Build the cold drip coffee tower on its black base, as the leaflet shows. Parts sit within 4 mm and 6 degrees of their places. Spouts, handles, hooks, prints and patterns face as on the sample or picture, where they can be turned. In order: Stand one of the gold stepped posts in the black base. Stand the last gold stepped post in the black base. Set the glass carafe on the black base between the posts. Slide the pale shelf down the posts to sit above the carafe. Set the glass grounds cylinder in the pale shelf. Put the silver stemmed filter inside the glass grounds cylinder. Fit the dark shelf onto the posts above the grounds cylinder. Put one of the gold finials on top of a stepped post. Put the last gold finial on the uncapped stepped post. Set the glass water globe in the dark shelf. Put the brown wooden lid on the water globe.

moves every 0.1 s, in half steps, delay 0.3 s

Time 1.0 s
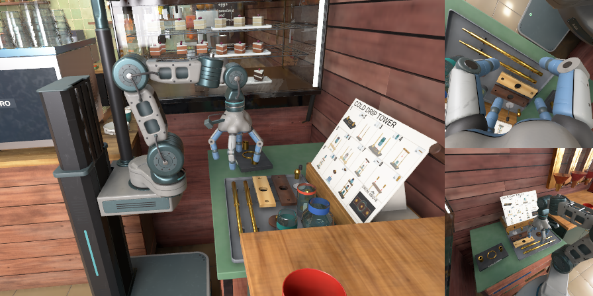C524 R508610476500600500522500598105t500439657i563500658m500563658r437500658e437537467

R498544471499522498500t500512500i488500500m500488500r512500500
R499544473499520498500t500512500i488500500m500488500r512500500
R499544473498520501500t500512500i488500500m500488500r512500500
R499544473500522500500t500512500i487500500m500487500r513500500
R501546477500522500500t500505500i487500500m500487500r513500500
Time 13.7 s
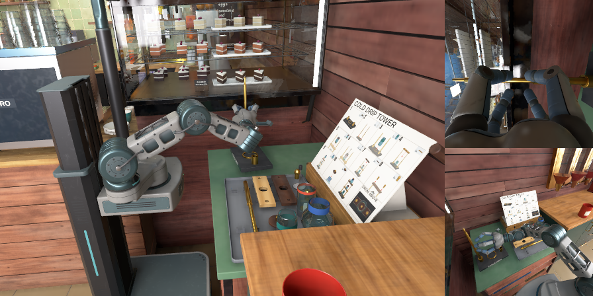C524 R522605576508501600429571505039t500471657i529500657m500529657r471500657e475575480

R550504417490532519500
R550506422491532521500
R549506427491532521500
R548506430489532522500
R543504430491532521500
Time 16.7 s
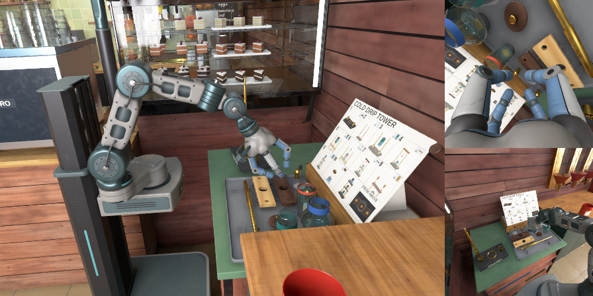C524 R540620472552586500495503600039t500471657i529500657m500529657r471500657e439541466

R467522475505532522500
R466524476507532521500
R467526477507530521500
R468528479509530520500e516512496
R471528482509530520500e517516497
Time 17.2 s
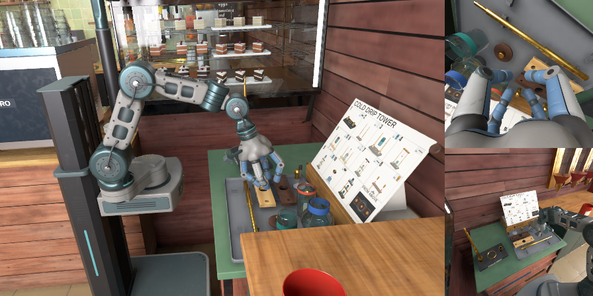C524 R531626465533594493524499597039t500471657i529500657m500529657r471500657e441541466

R471530482509532520500
R475534484509532520500
R479536487510530517500
R483534491509528516500
R490534494508522514500
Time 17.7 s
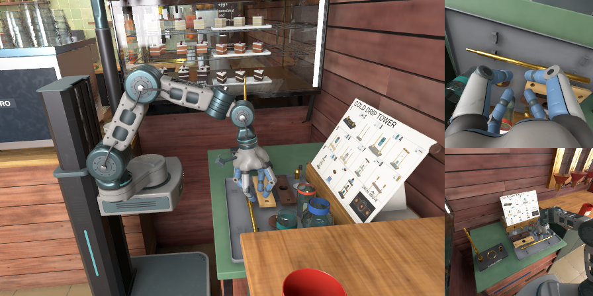C524 R522634460513599494551498586039t500471657i529500657m500529657r471500657e445544464

R496528497506514510500
R499520498503508505500
hold
hold
hold
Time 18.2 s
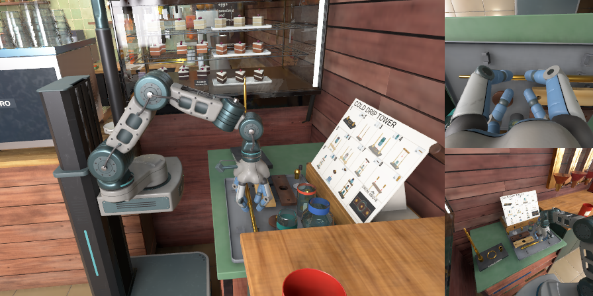C524 R519642458500600499567500574039t500471657i529500657m500529657r471500657e452548461

R500514500
R500530500
R500534500
R500528500
R500516500
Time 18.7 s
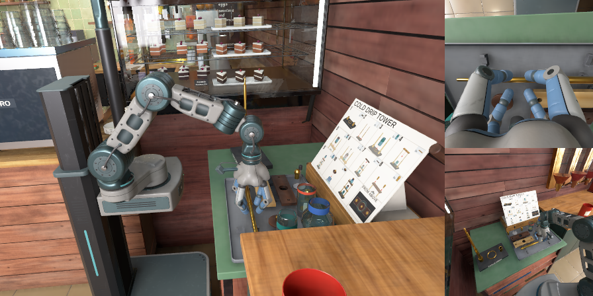C524 R519645458500600500567500574039t500471657i529500657m500529657r471500657e453549461

hold
hold
hold
Rt500505500i496500500m500495500r505500500
hold
Rt500505500i496500500m500495500r505500500
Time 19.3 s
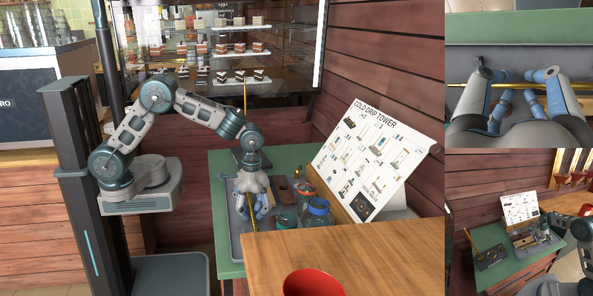C524 R519650458500600500567500574039t500471657i529500657m500529657r471500657e455551461

Rt500505500i495500500m500495500r505500500
Rt500505500m500495500r505500500
Rt500505500i495500500m500495500r505500500
Rt500505500i495500500m500495500r505500500
Rt500499500i495500500m500500499r501500500
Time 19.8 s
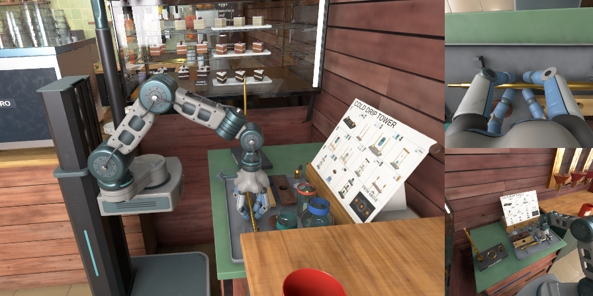C524 R519650458500600500567500574026t500478657i524500657m500523657r477500657e455551461

Rt500503499i498500499m500496498r504500498
Rt500507497i492500496m500490495r510500495
Rt500511495i486500493m500484493r516500492
Rt500512494i484500491m500482491r517500491
R500490500i485500492m500483492
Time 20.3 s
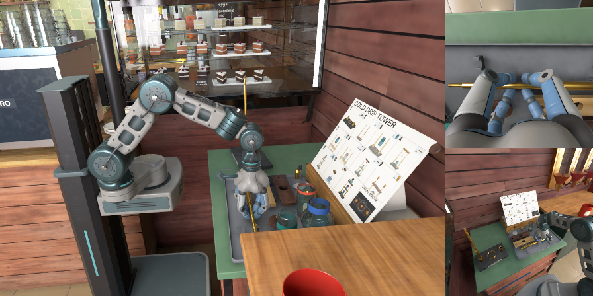C524 R519650458500600500567500574022t500480658i520500658m500521658r480500658e455551461

R500474500501498497500
R500458500500492491500t500510495
R498444501499482482500r516500492
R500434500498476476500
R500428500497472474500e428476510
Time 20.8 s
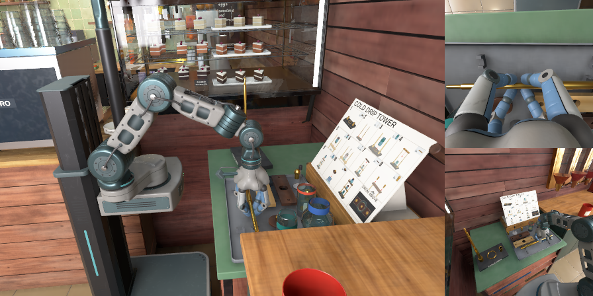C524 R519646458502600500566499575018t500482657i519500657m500519657r481500657e454550461

R504428500496472472500e430478510
R508426502498472471500
R514430504498472471500
R517434506498472471500
R525436511498472471500
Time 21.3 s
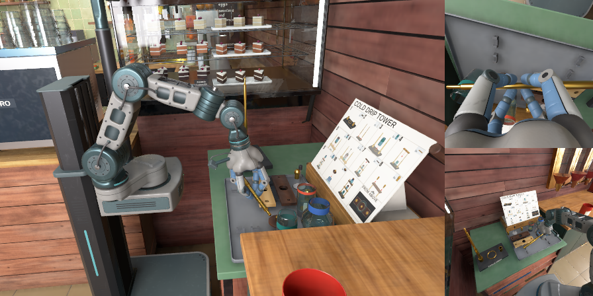C524 R520629458524597500546488588018t500482657i519500657m500519657r481500657e438543463

R532442516499472473500
R536448523499474473500
R537452530498472471500
R537454534498472471500
R538456536498472471500
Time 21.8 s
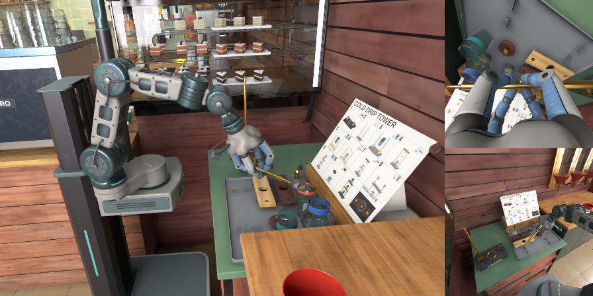C524 R527612461547588507519482597018t500482657i519500657m500519657r481500657e427538463

R538458539498472471500
R535460542498472471500
R533460543498472471500
R532462544497472470500
R528462546497472470500e506508503
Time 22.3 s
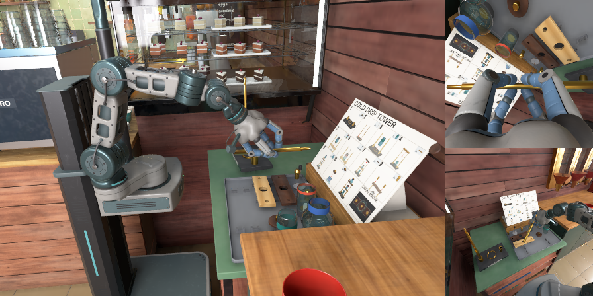C524 R537600471565574519489484598018t500482657i519500657m500519657r481500657e425538463

R526464550498474471500
R523464554498472471500
R521466555498472471500
R515470556498472471500
R510470559498472471500
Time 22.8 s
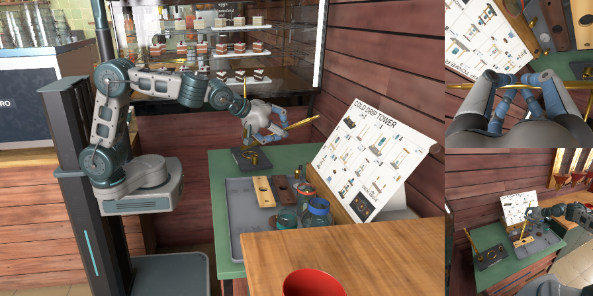C524 R545589484575556535462494592018t500482657i519500657m500519657r481500657e427539463

R506474561498472471500
R502476561498472471500
R496480562498472471500
R491484562498472471500
R485488563498472471500
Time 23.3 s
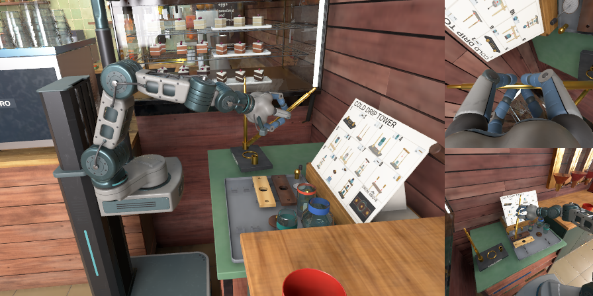C524 R548581500576538553440509579018t500482657i519500657m500519657r481500657e432540462

R480490562498472471500
R477494561498472471500e525518504
R477498561496472472500
R474502560496472472500
R470506558499470473500
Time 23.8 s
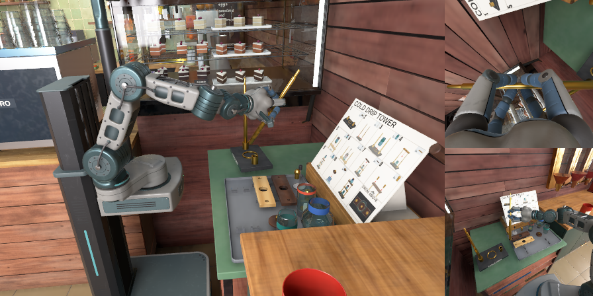C524 R545577515569522569427527563018t500482657i519500657m500519657r481500657e437542462

R469510556499470473500
R469514556498472471500m499483491
R470520553498472471500m499483491
R470528549498472471500m499483491
R476538539496472472500m499483491
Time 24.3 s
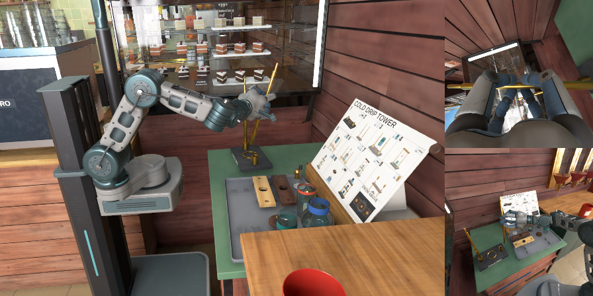C524 R537578531552509585423547543018t500482657i519500657m500519657r481500657e446547463

R482546529497474474500m499484491e557554500
R489548518498480480500m499483491e542558502
R493542508499488489500m499484491e523552503
R498528501m499484491e505538504
Rm499484491e499520503
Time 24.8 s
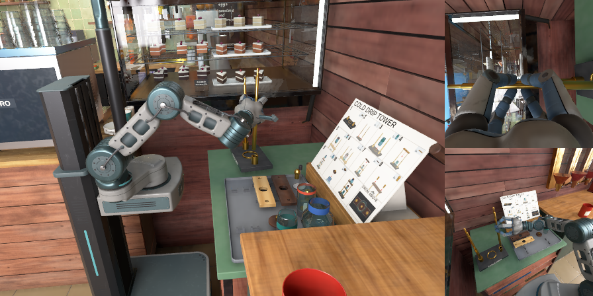C524 R530587543529500596430569521018t500482657i519500657m500519657r481500657e459556463

Rm499484492
Rm499484492
Rm499484492
Rm498484492
R500500500m498484492
Rm498484492
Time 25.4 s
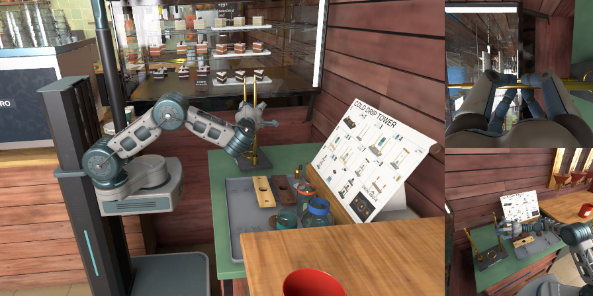C524 R529592544526500597432571518018t500482657i518500657m500519657r481500657e462565464

R501502502m498484492
R502504503m498484492
R500504504m498484492
R499504503m498484492
R500510500m498484492
R500516500m498484492e497518504
R500512500m498484492
Rm498484492
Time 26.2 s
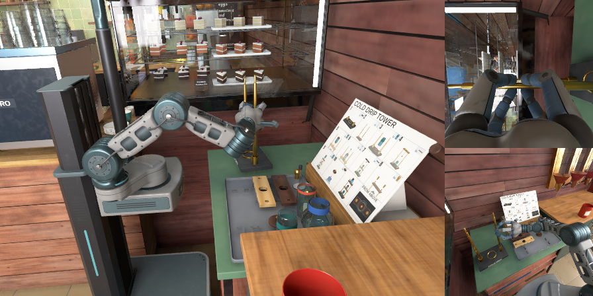C524 R529593545526500597432571519018t500482657i518500657m500519657r481500657e462565464

Rm498484492
Rm498484492
Rm498484492
R500500500t500509496m498485493r515500493
R500506500500498500500t500508496i488500494m498487494r513500494
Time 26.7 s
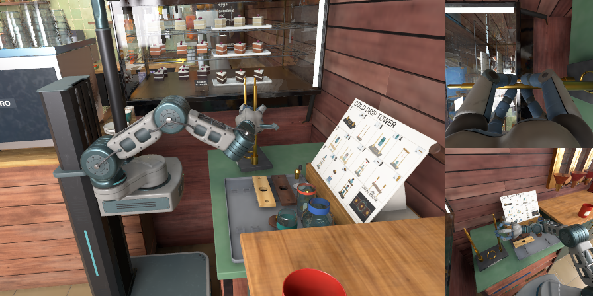C524 R529595545526500597432571519018t500482657i518500657m500519657r481500657e462567465

R500516500t500507497i490500495m498488495r511500495e507520501
R502522499502498499500t500506497i491500495m498489495e507526501
R500524500500496500500i491500496m498489495r510500496e507530501
R500524500500496500500i492500496m498489495e509528500
R500522500500496500500t500506498m498490496r509500496e511524499
R500516500m498490496e504516500
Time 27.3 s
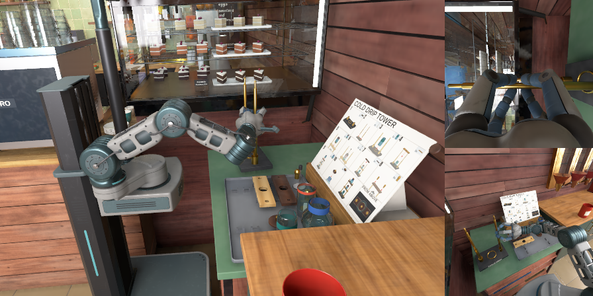C524 R529598545525500597432571518018t500481657i519500656m500519657r481500657e463570465

Ri492500497m498490496
Ri493500497m498490496
Rm498490496
Rm498491495
Rt500504498i495500498m499494497r506500497
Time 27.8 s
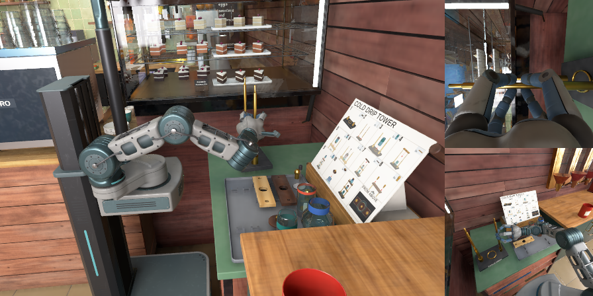C524 R529602545523500597431571516019t500481657i519500657m500519657r481500657e464576465

Rt500501499i499500499m500499499r501500499
R501500497t500498500i502500500m500501500r498500500
R500500496t500496500i504500500m500503500r497500500
R498498492498500501500t500493500i507500500m500507500r494500500
R495496480492500502500t500480500i521500500m500521500r480500500
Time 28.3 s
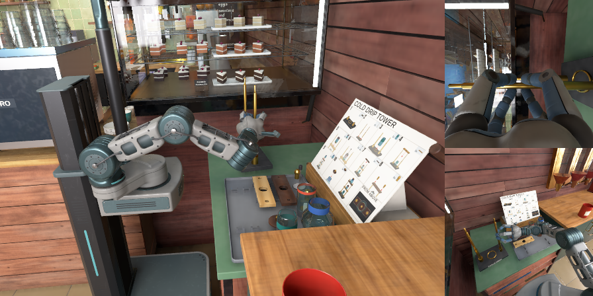C524 R529602545523500597431571516020t500481657i520500657m500520658r480500657e464575465

R494496464485500506500t500478500i522500501m500523500r478500500
R496496440481500515500t500485500i516500501m500516500r483500500
R501498424479502523500i507500500r492500500
R509500415477506529500r498500500
R515502416476508532500
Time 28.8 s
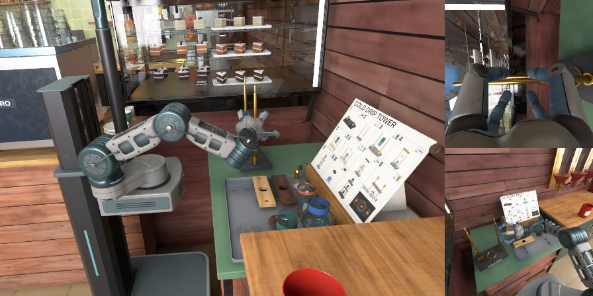C524 R528602539522507597429569511061t500459658i540500658m500540658r461500658e462573463

R519502419476512532500
R518502421478516531500
R514500423478518531500e486478478
R514500426479520528500e488482482
R515502428481524527500
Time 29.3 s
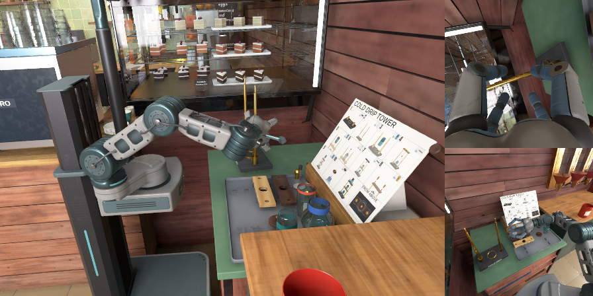C524 R532603517525533591413549506068t500457658i544500657m500543658r457500658e459565453

R513502433482526526500
R512502436484526525500
R511504437484528525500
R509504438483530523500
R507502443485530522500
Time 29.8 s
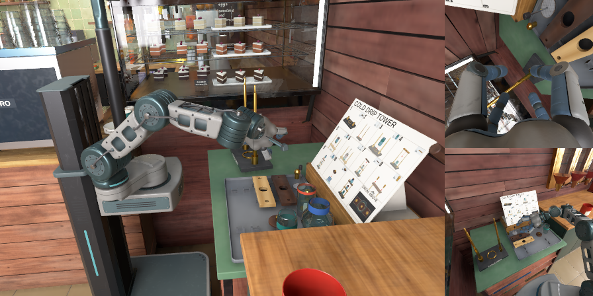C524 R535604497531554578406528518068t500457658i544500657m500543658r457500658e455559448

R508502445487530521500
R508504445488532520500
R506504446488532520500
R506504449489534522500
R507506450490534519500
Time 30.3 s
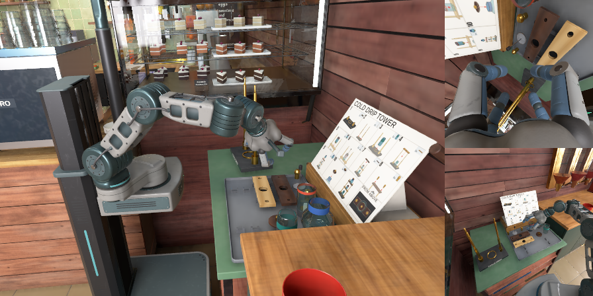C524 R538605481537570561410512541068t500457658i544500657m500543658r457500658e451554447

R506506453490534519500
R504504454490534519500e500498504
R506506453492534518500
R505506456494534517500
R503506457494534517500
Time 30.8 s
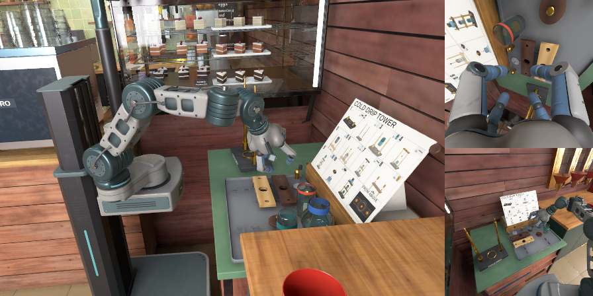C524 R539607467539582542425501566068t500457658i544500657m500543658r457500658e449550448

R504506459494536517500
R503506460494536517500
R503506460494536517500
R504508459494534517500
R504508461495536516500
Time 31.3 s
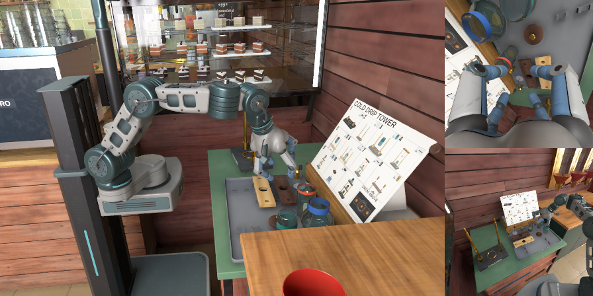C524 R540609456536589528447495585068t500457658i544500657m500543658r457500658e450550449

R503508464497536515500
R503508464497536515500
R504510461497534515500
R503512464497534515500
R501512465497536515500
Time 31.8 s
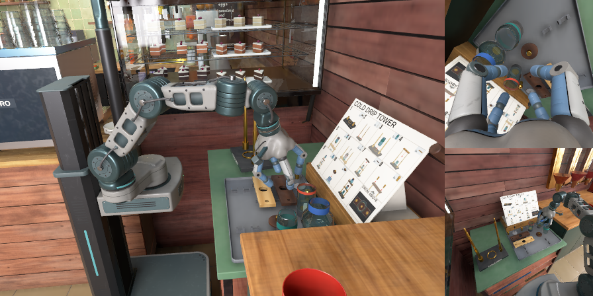C524 R541611445528595513481493598068t500457658i544500657m500543658r457500658e453550449

R502512467496536514500e529516498
R502514467496536514500e529522498
R501518469499536514500
R502518471499534514500
R503520473501534513500
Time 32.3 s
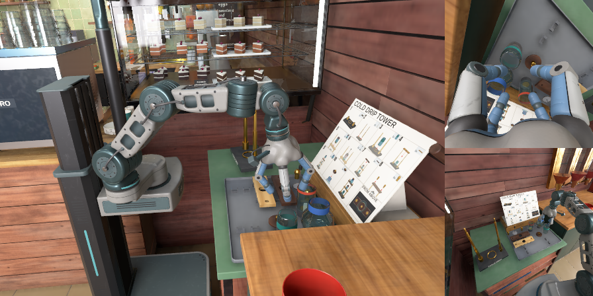C524 R541614435517598503514494599068t500457658i544500657m500543658r457500658e460552448

R501524477501534513500
R501524481500534512500
R503526489500528512500
R502522495499518507500
R501518497500510504500
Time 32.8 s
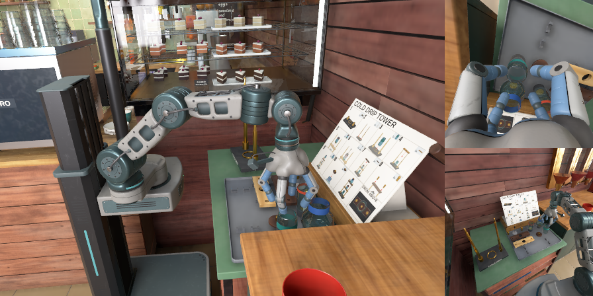C524 R541620428505600500545497589068t500457658i544500657m500543658r457500658e468557446

R499508498
R500504500
hold
hold
R500514500
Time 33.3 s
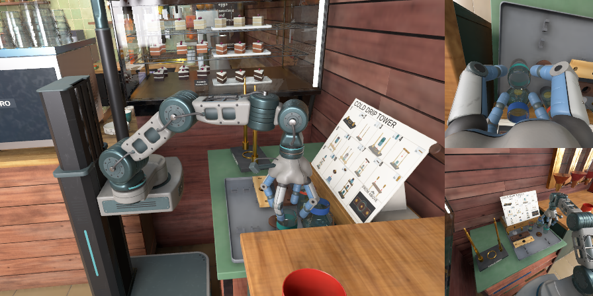C524 R541624426500600500556500583068t500457658i544500657m500543658r457500658e472559446

R501528502
R499536503
R500534500
R500532500
R501528502
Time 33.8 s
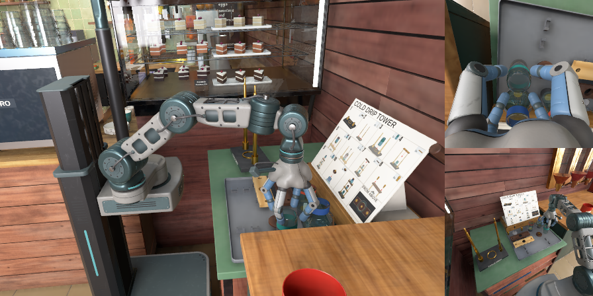C524 R541627427500600500556500583068t500457658i544500657m500543658r457500658e472560446

R499516503
R500504500
hold
hold
hold
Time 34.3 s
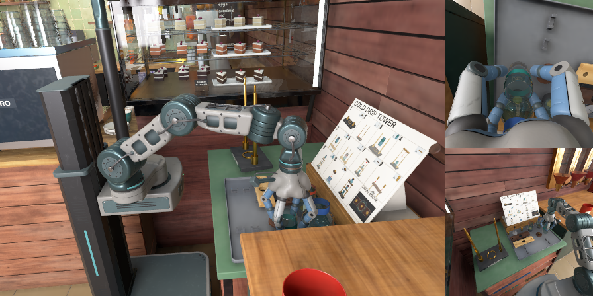C524 R541635427500600500556500583068t500457658i544500657m500543658r457500658e472562446

Rt500505500i495500500m500494500r506500500
hold
Rt500505500i495500500m500494500
Rt500505500i495500500m500494500r506500500
Rt500505500i495500500m500494500r505500500
Rt500502500i495500500m500494500r506500500
Rt500504498i494500498m500493497r507500497
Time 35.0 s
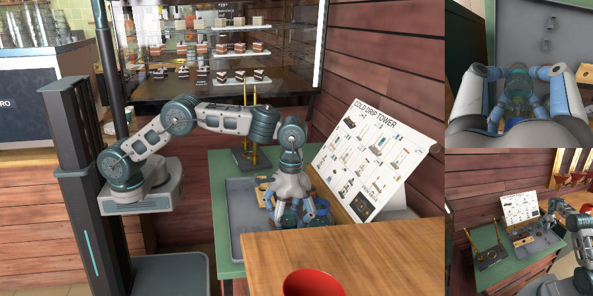C524 R541635427500600500556500583058t500462657i539500657m500538658r462500658e472562446

Rt500513495i481500493m500480492r520500492
Rt500521491i470500486m500469485r531500485
Rt500522490i467500484m500466483r533500483
Rt500522491r533500484
hold
Rt500521492
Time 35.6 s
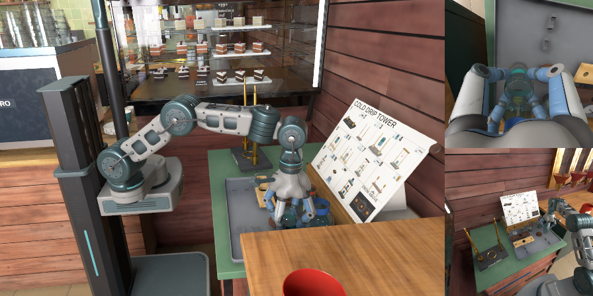C524 R541635427500600500556500583050t500465657i535500657m500534657r466500657e472562446

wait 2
R500496500
R498486501e496494500
R498470501e498476501
R500456500e498464501
R503460501e500468500
R500456500e500460500
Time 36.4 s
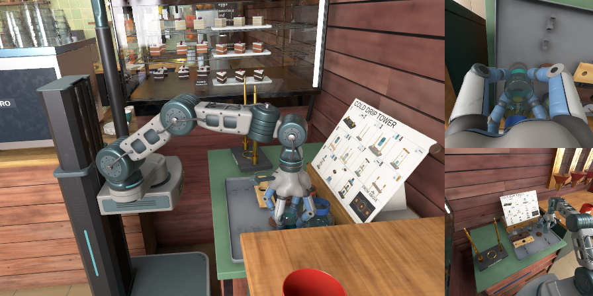C524 R541633427500600500556500583050t500465656i535500657m500534657r466500657e472562446

R497456499e500454500
R500460500e500460500
R500468500e500466500
R500468500e500468500
R500466500e500468500
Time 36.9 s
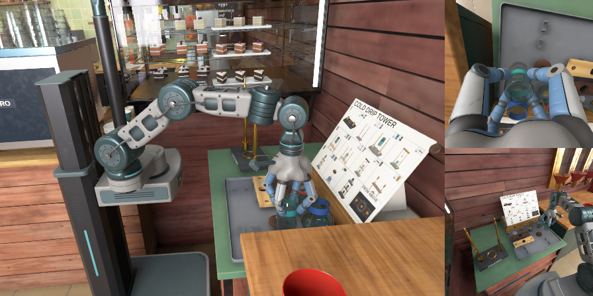C524 R541621427500600500556500583050t500465656i535500657m500534657r466500657e472551446

R500466500e500468500
R500468500e500468500
R500470500e500468500
R501468502e498468501
R500466500e500464500
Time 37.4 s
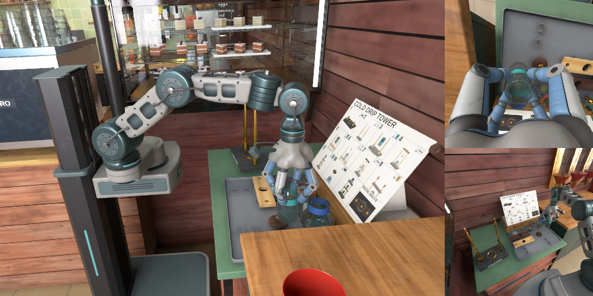C524 R541613427500600500556500583050t500465656i535500657m500534657r466500657e472543446

R500472500e500466500
R500484500e500478500
Re500492500
hold
hold
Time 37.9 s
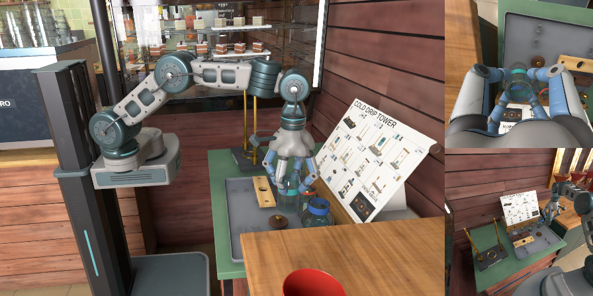C524 R541605427500600500556500583050t500465656i535500657m500534657r466500657e472534446

hold
R498484513
R493470529
R486458556
R480452580
R478452597
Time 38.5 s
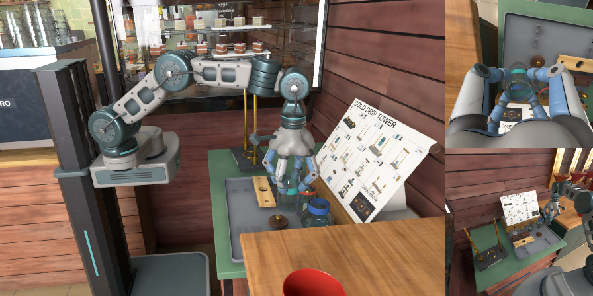C524 R541604427500600500556500583050t500465656i535500657m500534657r466500657e472532446

R477454602e467472544
R476456605e469480543
R476458605
R475460608
R477462607
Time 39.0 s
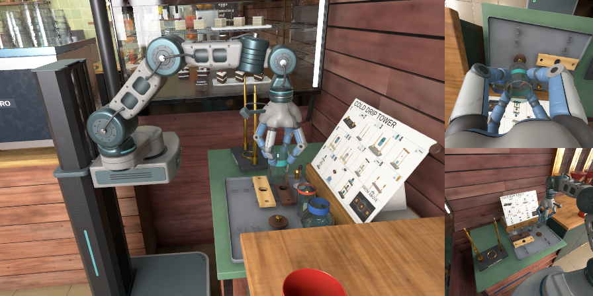C524 R536593448500600500556500583050t500465656i535500657m500534657r466500657e464524456

R474462606
R474462606
R475462608500500500500
R475464608e499478528
R475464608e504478523
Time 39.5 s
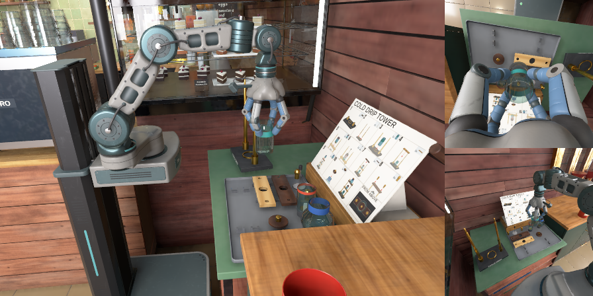C524 R530583476500600500556500583050t500465656i535500657m500534657r466500657e458518466

R477466607e512480521
R475466608e518484524
R474466609e523490528
R474468609e527494533
R475468608e533496539
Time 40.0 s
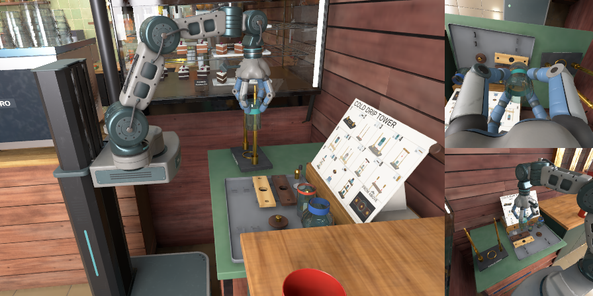C524 R523573504500600500556500583050t500465656i535500657m500534657r466500657e458513474

R476470609e535500547
R479474610
R485482612
R498492611
R525514603
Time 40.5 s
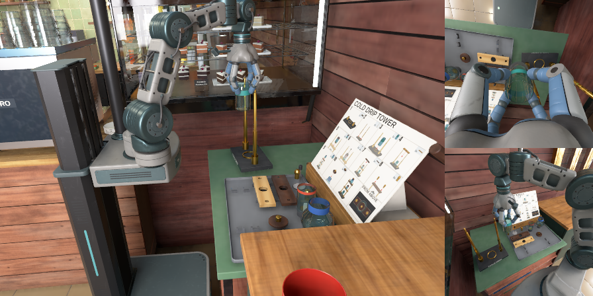C524 R516565533500600500556500583050t500465656i535500657m500534657r466500657e465511483

R547536588
R556560563
R549578539
R529596516t500520492
R513610502e500512496
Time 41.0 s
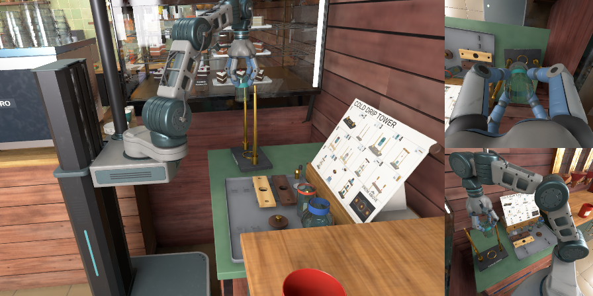C524 R518564558500600500556500583050t500465656i535500657m500534657r466500657e479516503

R502616495e497510495
R500616496
R498616497
R500614496
R500608496
